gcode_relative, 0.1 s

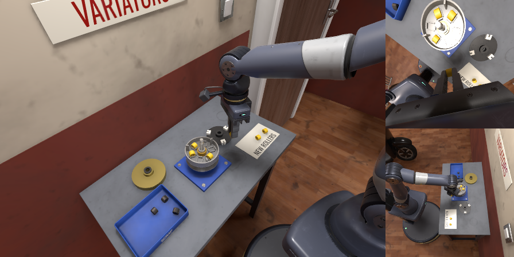R 442 146 159, -8 2 -100, 95 -30 -9, 14. Camera 108 459 631, 63 -32 -71, -51 -86 -6

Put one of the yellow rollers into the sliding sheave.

G91 G1 X2.2 Y22.1 Z9.5 A0.0 B0.7 C10.9 S0.4
